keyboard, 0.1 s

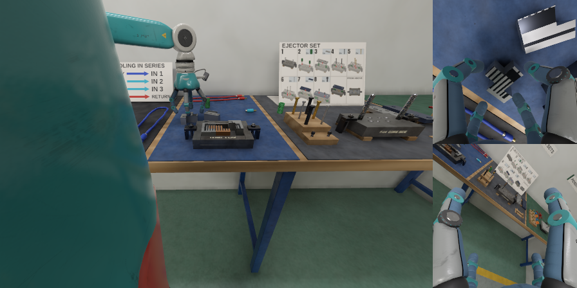R 412 -100 -197, 3 33 94, 100 5 -5, 126, tips 0 -73 123, 72 0 123, 0 72 123, -72 0 123. L -99 183 528, 0 100 -1, 100 0 2, 77, tips 0 43 124, 45 0 123, 0 -48 123, -25 0 124. Base. Head 58 32. Camera 229, 0 53 85, 100 0 0

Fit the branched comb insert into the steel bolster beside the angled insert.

L> f5 x9 thumb 0 -1 0 index -1 0 0 middle 0 1 0 ring 1 0 0
